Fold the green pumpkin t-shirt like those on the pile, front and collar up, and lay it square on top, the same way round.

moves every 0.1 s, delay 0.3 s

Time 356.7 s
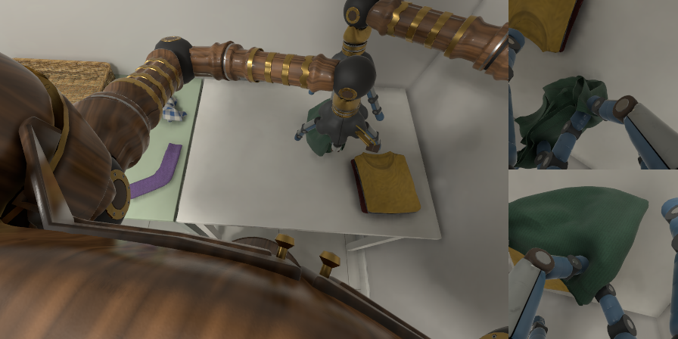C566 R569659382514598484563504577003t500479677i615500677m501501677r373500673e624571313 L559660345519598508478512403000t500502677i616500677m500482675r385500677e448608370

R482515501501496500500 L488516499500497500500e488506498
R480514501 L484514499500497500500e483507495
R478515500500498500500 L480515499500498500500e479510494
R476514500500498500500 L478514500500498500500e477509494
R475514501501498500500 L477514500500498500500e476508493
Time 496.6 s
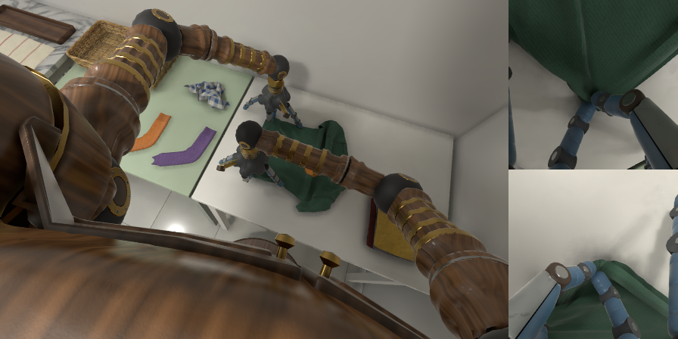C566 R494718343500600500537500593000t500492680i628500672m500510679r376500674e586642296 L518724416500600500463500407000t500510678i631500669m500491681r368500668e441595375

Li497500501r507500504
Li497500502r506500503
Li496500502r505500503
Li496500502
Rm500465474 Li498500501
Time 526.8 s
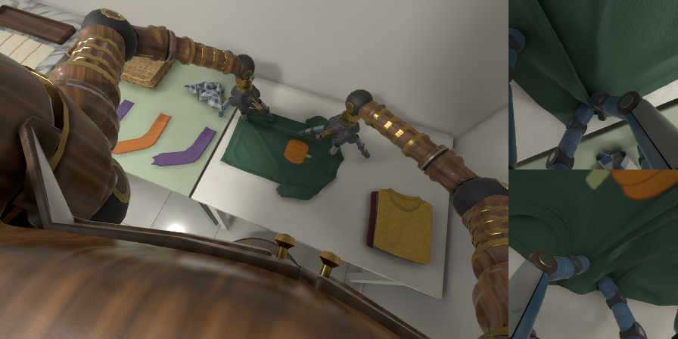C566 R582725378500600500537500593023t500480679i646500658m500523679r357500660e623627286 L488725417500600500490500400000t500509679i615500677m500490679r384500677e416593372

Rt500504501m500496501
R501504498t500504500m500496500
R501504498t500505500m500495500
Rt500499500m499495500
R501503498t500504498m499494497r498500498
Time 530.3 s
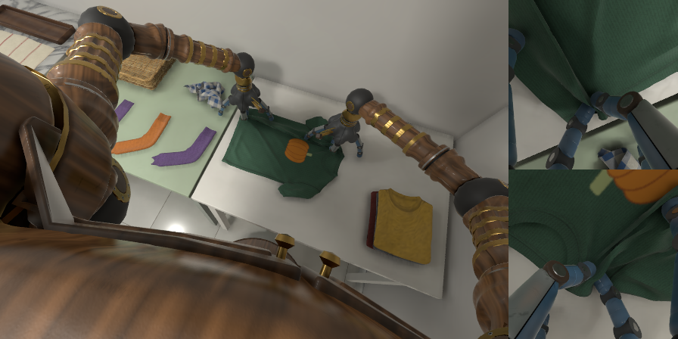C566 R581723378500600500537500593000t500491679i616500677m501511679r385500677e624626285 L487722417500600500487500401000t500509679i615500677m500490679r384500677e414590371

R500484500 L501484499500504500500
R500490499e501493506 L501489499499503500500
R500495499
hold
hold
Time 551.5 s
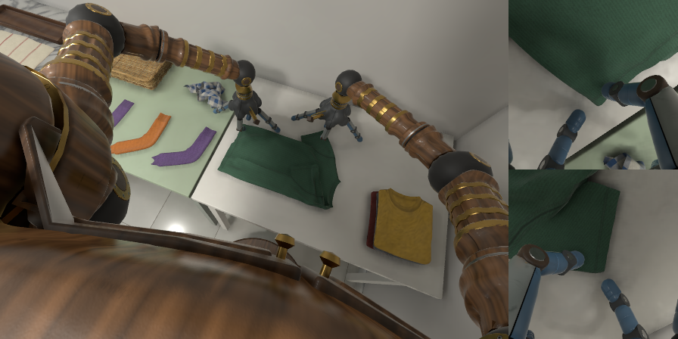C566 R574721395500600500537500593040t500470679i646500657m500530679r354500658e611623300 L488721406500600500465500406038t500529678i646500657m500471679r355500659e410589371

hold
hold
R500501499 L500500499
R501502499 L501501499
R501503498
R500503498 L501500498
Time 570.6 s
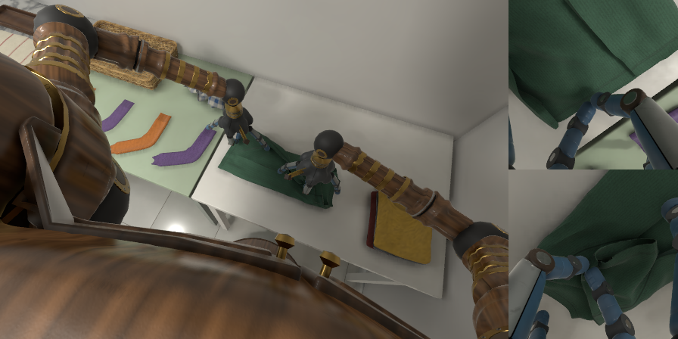C566 R550718335500600500537500593000t500479677i615500677m500498676r384500677e626640265 L479720385499600500463500407001t500511678i639500664m500490679r361500664e398587366

Lt500497500
Lt500497500m500502500
Lt500492495i497500502m500514491r501500500
Lt500483488i493500506m500527480r504500504
Lt500483488i492500506m500528480r510500508
Lt500489492i493500505m500520487r510500508
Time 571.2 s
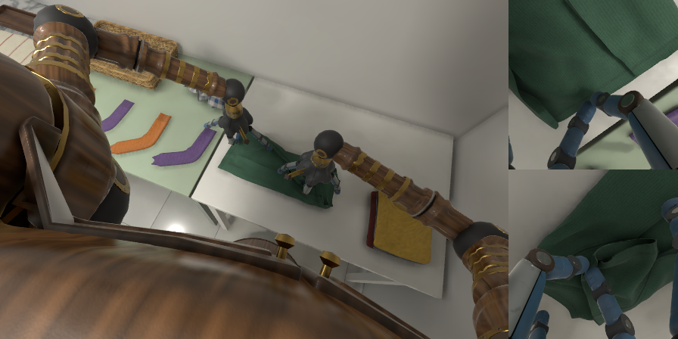C566 R550718335500600500537500593000t500479677i615500677m500498676r384500677e626640265 L479720385499600500463500407000t500509679i646500658m500491680r355500659e398587366

L501495500t500496495i498500502m501511491r506500504
L502491501t500514500i505500496m500490498r496500496
L504487503t500528504i508500493m500472504r490500492
L506486505t500520502i507500494m500475503r488500490e504492504
L507486507499500499500t500514501i505500496m500479503e506491505
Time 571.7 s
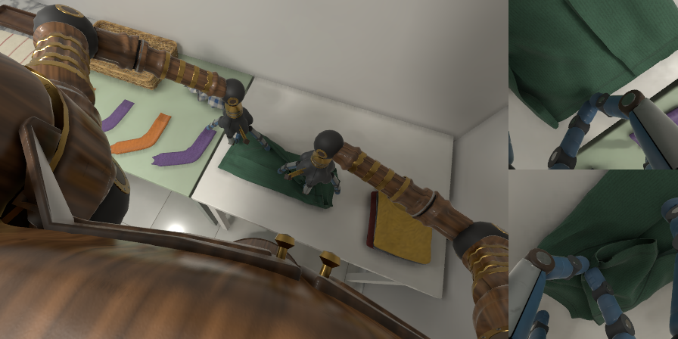C566 R550718335500600500537500593000t500479677i615500677m500498676r384500677e626640265 L479719385499600500463500407000t500508677i637500665m500494678r367500668e398587366

L508488508t500504499m500491500
L509490511
L510493512m500499500
L511495513t500499500r499500500
L512496514m500501500
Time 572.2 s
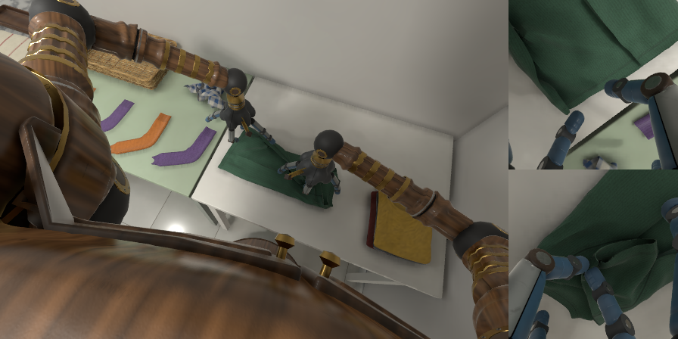C566 R550718335500600500537500593000t500479677i615500677m500498676r384500677e626640265 L482713388500600499463500407046t500534679i646500657m500468679r355500658e399582368

L512497514501499500500
L511498513e515500506
L509498511t500499500e513500505
L508498510
Lm500501500
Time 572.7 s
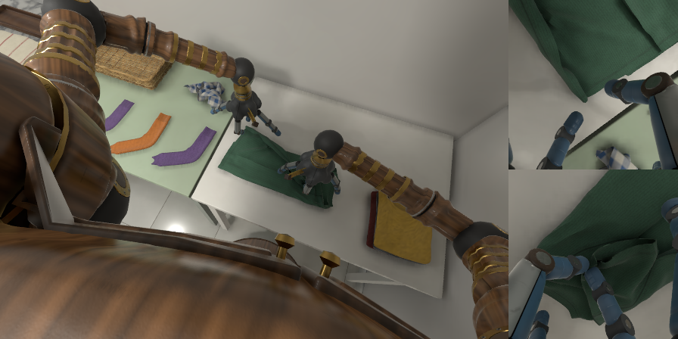C566 R550718335500600500537500593000t500479677i615500677m500498676r384500677e626640265 L488710396500600499463499407048t500534679i646500657m500466679r353500657e404583370

L502499501
R500499498
hold
hold
hold
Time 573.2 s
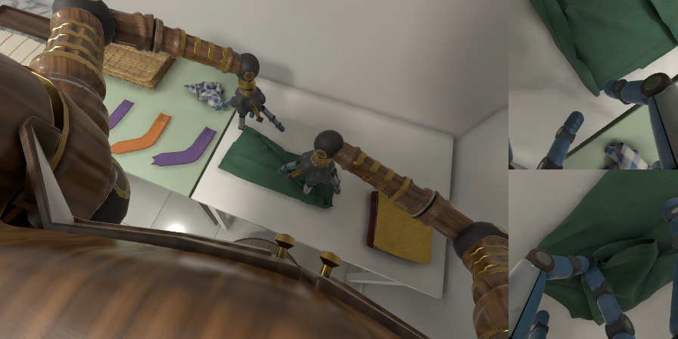C566 R550718335500600500537500593000t500479677i615500677m500498676r384500677e626640265 L491710401500600499463500407046t500533679i646500657m500467679r354500657e408583372

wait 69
L500503499t500496501m500505500
L500509499
L501513499t500499500m500502500
L502516498t500494498i498500502m500508497r502500501
L502517498t500498500i500501500m500501500r501500500
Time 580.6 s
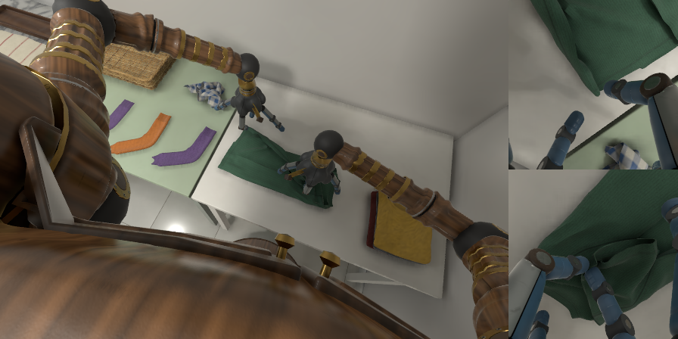C566 R550717335500600500537500593000t500479677i615500677m500498676r384500677e626640265 L491710401500600500463500407045t500533679i646500657m500467679r354500657e408583372

L502516498501501500500t500499500i500500499r499500499e511511501
L501514499i501500499
L501510499
L500505499
hold
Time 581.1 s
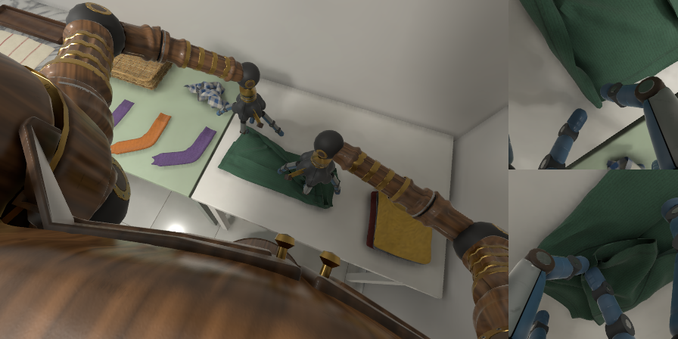C566 R550717335500600500537500593000t500479677i615500677m500498676r384500677e626640264 L492718401500600499463500407033t500527679i645500658m500474678r356500658e411589371

hold
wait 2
L501500499
L501501499
L500502498
L500502498
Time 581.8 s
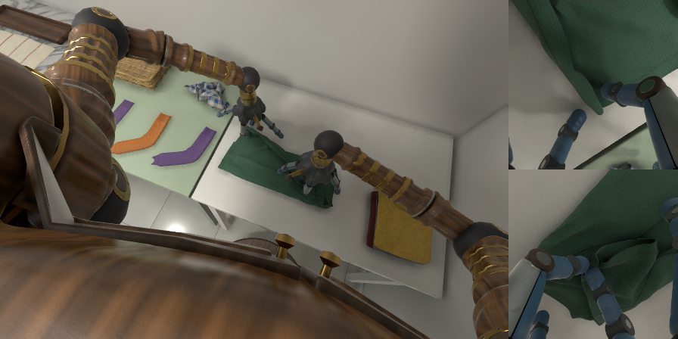C566 R550718335500600500537500593000t500479677i615500677m500498676r384500677e626640265 L492723401500600500462500407035t500528679i646500657m500473679r354500657e412591371

L500502499
L500501499
L500502499
L500502499m500501500
Lt500495500m500505500
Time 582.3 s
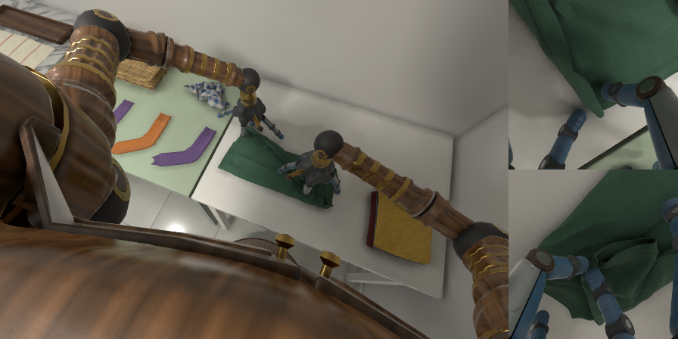C566 R550718335500600500537500593000t500479677i615500677m500498676r384500677e626640265 L492724401500600500463500407035t500528679i646500657m500472679r354500657e412592371

hold
Lm500506500
Lt500496500m500506499
L500501499t500496501m500506500
Lt500496501m500505500
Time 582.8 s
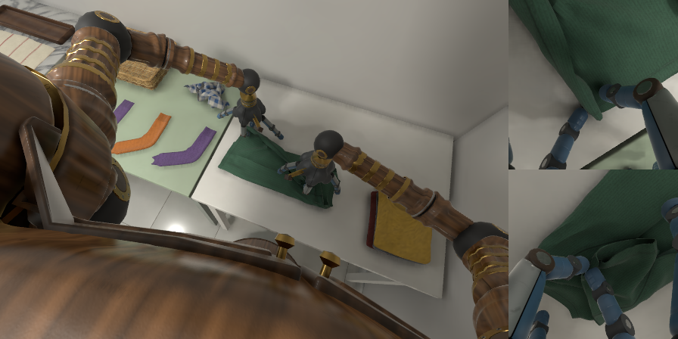C566 R550718335500600500537500593000t500479677i615500677m500498676r384500677e626640265 L492725401500600500463500407028t500524679i646500657m500476679r354500657e413593371

Lt500496500m500505500
L500502500t500495500m500506500
Lt500495500m500506500
Lt500496501m500505500
Lt500496500m500506499
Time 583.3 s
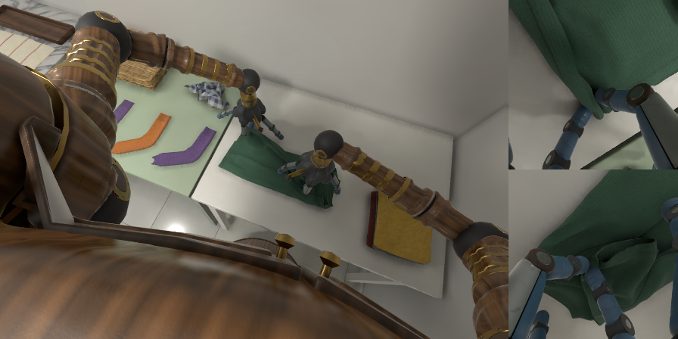C566 R550718335500600500537500593000t500479677i615500677m500498676r384500677e626640265 L492725401500600500463500407013t500517679i646500657m500484679r354500657e413593371

Lt500495500m500506500
Lt500500499m500508501
Lt500497499
L500503498t500485492i496500504m500518488r504500504
Lt500475486i493500506m500528477r507500506
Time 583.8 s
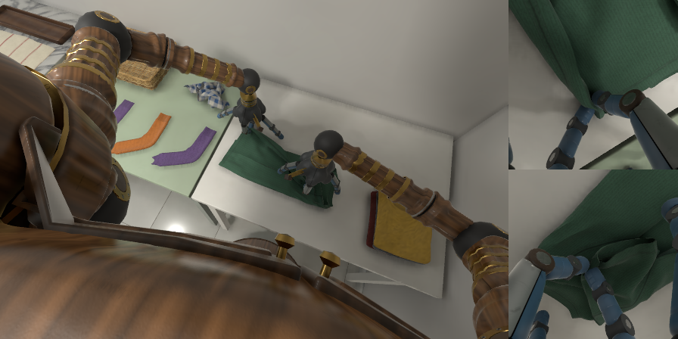C566 R550718335500600500537500593000t500479677i615500677m500498676r384500677e626640265 L492724401500600500463500407002t500511680i646500657m500489680r354500657e413593371

L499503497t500470480i493500506m500536468r507500506
Lt500473482i492500506m501537470r508500506
Li492500506r508500506
Li492500506r508500506
Li492500505r508500505
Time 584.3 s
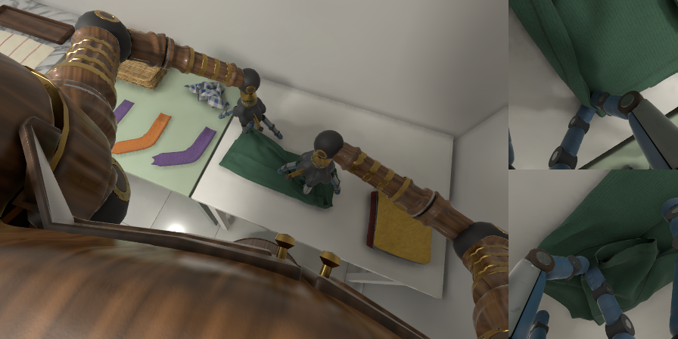C566 R550718335500600500537500593000t500479677i615500677m500498676r384500677e626640265 L492724401500600501463501407000t500510679i641500662m499491681r359500662e412593371

Li492500505r508500505
Li492500505r508500505
Li492500504r508500505
hold
Li496500502
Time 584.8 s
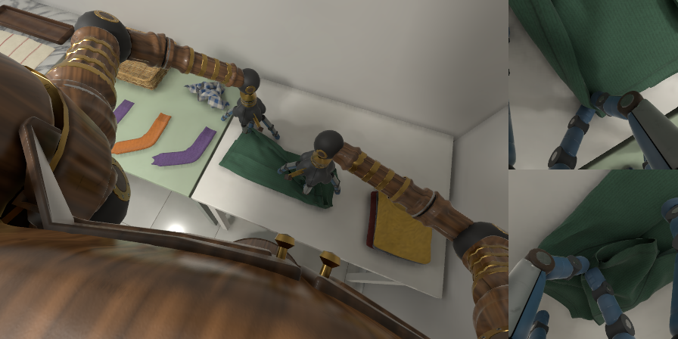C566 R550718335500600500537500593000t500479677i615500677m500498676r384500677e626640265 L492724401500600501463501407000t500509679i628500671m500491681r372500671e412593371

Li495500502r501500500
hold
Lr501500500
Lr503500501
hold
